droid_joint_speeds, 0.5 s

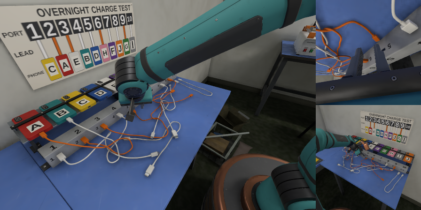R joints 12 2 118 -39 53 91, 635 -233 56, 10 -54 -84, 98 18 0, 23. Camera 526 227 403, 4 -80 -59, -100 -4 -2

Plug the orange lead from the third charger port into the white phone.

[0.07, -0.07, 0.09, 0.08, -0.40, -0.64, 0.81]
